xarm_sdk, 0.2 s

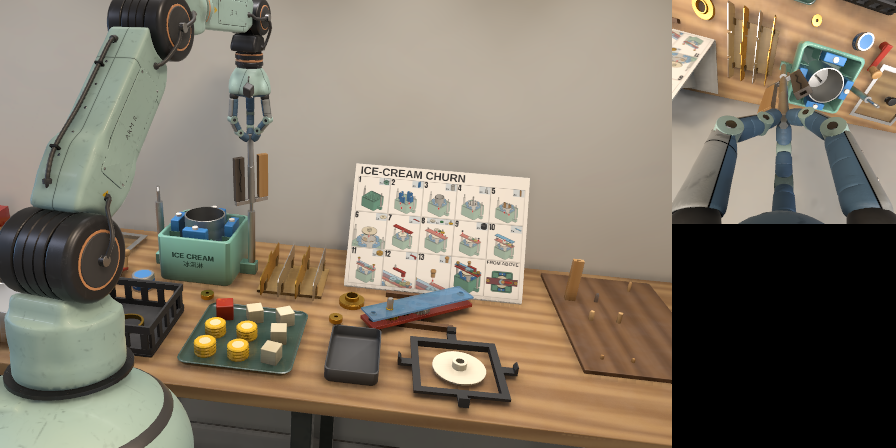R 545 -196 349, 0 -1 -100, 44 90 -1, 5, tips 0 -11 146, 9 5 146, -9 5 146. Base. Camera -735 -312 679, 92 -6 -39, -5 -100 5
arm.set_servo_cartesian([545.3, -195.5, 348.6, -179.6, 0.0, 153.9])
arm.set_gripper_position(32)
arm.move_thumb(0.0, -11.4, 145.9)
arm.move_index(9.4, 5.3, 146.5)
arm.move_middle(-8.6, 4.8, 146.0)
base.move(0.0, 0.0, 0.0)

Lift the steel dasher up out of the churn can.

arm.set_servo_cartesian([545.2, -197.2, 333.9, -180.3, -0.3, 153.9])
arm.set_gripper_position(124)
arm.move_thumb(0.5, 9.5, 132.9)
arm.move_index(-17.1, -11.2, 125.0)
arm.move_middle(16.3, -10.1, 125.2)
base.move(0.1, -0.1, 0.0)
